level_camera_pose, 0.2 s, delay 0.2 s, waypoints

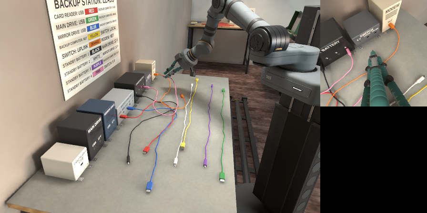R 46 455 1315, -61 67 42, 20 -38 90, 13. Base. Camera 552, 1 45 89, 100 -1 0
R512614579439567542520462590013 B500500500

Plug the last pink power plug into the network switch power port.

R506614581429567523495463593000
